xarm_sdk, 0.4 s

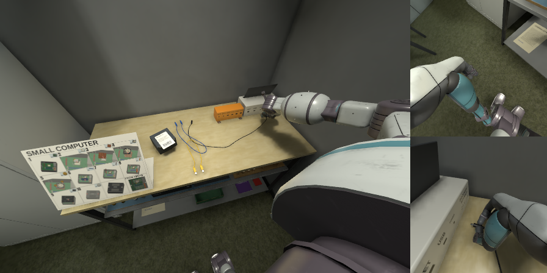R 581 -813 833, 44 -7 -90, -35 -93 -9, 0, tips 25 44 133, 27 69 136, 9 55 79. L 138 238 651, -18 -44 -88, -40 -79 47, 119, tips 21 14 152, 30 -130 154, 6 -130 154. Base. Head -31 49. Camera 149 -40 1496, 56 -33 -76, -51 -86 0
right.set_servo_cartesian([581.4, -813.3, 833.5, -174.0, -25.8, -23.3])
right.set_gripper_position(0)
right.move_thumb(25.3, 44.2, 133.4)
right.move_index(27.2, 69.1, 135.7)
right.move_middle(8.6, 55.5, 78.8)
left.set_servo_cartesian([138.0, 237.9, 651.1, 151.7, -2.0, -25.6])
left.set_gripper_position(850)
left.move_thumb(21.4, 13.5, 151.9)
left.move_index(29.9, -129.6, 153.6)
left.move_middle(5.8, -130.1, 154.5)
base.move(0.0, 0.0, 0.0)
head.move(-30.7, 49.0)

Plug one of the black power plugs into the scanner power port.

right.set_servo_cartesian([601.1, -815.5, 835.8, -173.8, -24.8, -22.3])
right.set_gripper_position(4)
right.move_thumb(26.1, 50.2, 130.6)
right.move_index(28.1, 63.7, 133.0)
right.move_middle(8.6, 55.5, 79.3)
left.move_index(29.9, -129.5, 153.6)
left.move_middle(5.8, -130.0, 154.5)
